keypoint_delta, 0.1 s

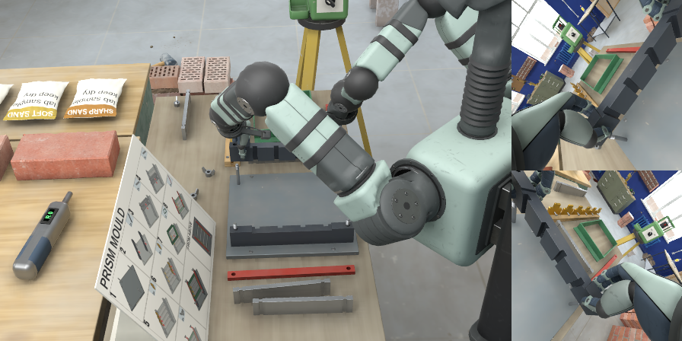R 132 941 1257, 2 100 -10, -14 10 99, 14, tips 15 26 104, 18 53 105, 4 51 105, -10 48 102. L -75 954 1264, 0 100 1, -14 1 -99, 13, tips 14 -25 104, 17 -52 105, 5 -51 105, -10 -50 102. Base. Camera 1065, -3 63 78, 100 5 0

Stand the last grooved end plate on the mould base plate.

R504505502500500513503498486t501539477i498476489m500487494r501492496 L497503497501499514497500488t503461477i500524488m499513493r501508496 B500500500
